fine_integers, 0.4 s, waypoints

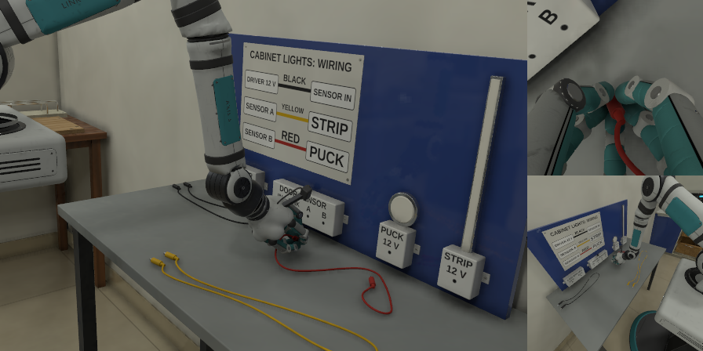R 645 -144 836, 76 2 -64, -64 2 -76, 8, tips 0 -15 148, 14 -5 147, 7 8 148, -6 8 148, -14 -4 147. Base. Camera -113 -912 1301, 62 73 -29, 77 -64 5
64528,-14419,83552,-16905,17036,-7679,801,0,-1513,14815,1375,-476,14683,685,831,14790,-613,806,14758,-1402,-443,14651,0,0,0

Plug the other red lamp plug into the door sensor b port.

64533,-14399,83559,-16908,17046,-7667,0,0,-2186,14528,1338,-419,14614,311,493,14555,-368,483,14511,-1316,-412,14607,-16,41,-1
